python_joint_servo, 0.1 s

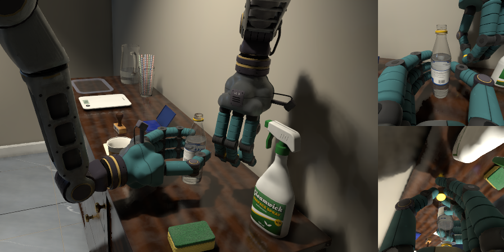R joints 28 72 37 52 -59 69 -157, 873 -373 122, -1 1 -100, -98 21 2, 14, tips 0 -22 231, 37 -4 229, 0 20 234, -37 14 234. L joints -27 100 -25 79 -5 -80 98, 882 -239 104, 83 -56 -1, -56 -83 0, 50, tips 0 40 231, 37 -36 233, 0 -38 234, -37 -38 234. Torso joints 283. Camera 42 -506 548, 87 30 -39, 35 -94 6
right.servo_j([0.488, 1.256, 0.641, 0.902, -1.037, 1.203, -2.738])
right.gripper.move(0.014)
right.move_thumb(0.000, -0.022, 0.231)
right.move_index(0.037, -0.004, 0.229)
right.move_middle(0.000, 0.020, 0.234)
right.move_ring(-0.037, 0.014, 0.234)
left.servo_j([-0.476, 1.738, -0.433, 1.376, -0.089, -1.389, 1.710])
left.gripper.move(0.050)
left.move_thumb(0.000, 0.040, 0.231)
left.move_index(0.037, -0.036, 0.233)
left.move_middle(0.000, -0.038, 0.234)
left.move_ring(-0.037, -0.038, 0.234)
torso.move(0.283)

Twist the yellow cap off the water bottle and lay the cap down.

right.servo_j([0.502, 1.319, 0.636, 0.881, -1.081, 1.147, -2.732])
right.gripper.move(0.000)
right.move_thumb(0.000, -0.002, 0.222)
right.move_middle(0.000, 0.003, 0.227)
right.move_ring(-0.037, -0.002, 0.228)
left.servo_j([-0.475, 1.736, -0.432, 1.377, -0.090, -1.389, 1.710])
left.gripper.move(0.036)
left.move_thumb(0.000, 0.021, 0.224)
left.move_index(0.037, -0.025, 0.230)
left.move_middle(0.000, -0.029, 0.232)
left.move_ring(-0.037, -0.029, 0.232)
torso.move(0.282)
